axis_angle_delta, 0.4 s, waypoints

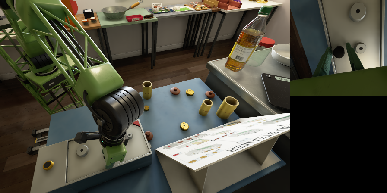R 948 -259 1041, -18 -26 -95, -82 57 0, 41. Base. Camera 1141 -322 1508, -37 58 -72, 85 53 -1

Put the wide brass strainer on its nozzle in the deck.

position: 0.5 1.1 2.8; rotation: 0.00 -0.01 1.00 1.0; gripper: 4.1
